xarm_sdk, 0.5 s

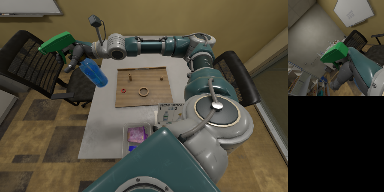R 531 34 583, -9 99 -14, 100 9 0, 39, tips 4 -10 120, 19 41 115, 5 47 120, -9 18 68, -24 17 73. Base. Head -37 62. Camera 106 -43 853, 37 -28 -88, -60 -80 0
arm.set_servo_cartesian([530.6, 34.3, 583.4, 178.3, -82.1, 96.9])
arm.set_gripper_position(349)
arm.move_thumb(4.3, -10.5, 119.9)
arm.move_index(19.4, 41.0, 115.1)
arm.move_middle(4.7, 46.8, 120.1)
arm.move_ring(-9.4, 18.4, 67.8)
arm.move_little(-23.7, 16.9, 73.1)
base.move(0.0, 0.0, 0.0)
head.move(-36.9, 62.0)

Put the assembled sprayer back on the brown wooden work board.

arm.set_servo_cartesian([529.9, 17.7, 568.8, 176.1, -81.8, 97.1])
arm.set_gripper_position(332)
arm.move_thumb(4.6, -10.1, 120.0)
arm.move_index(20.3, 38.1, 113.3)
arm.move_ring(-10.0, 21.6, 61.1)
arm.move_little(-22.3, 15.2, 69.6)
base.move(-0.1, 0.0, 0.0)
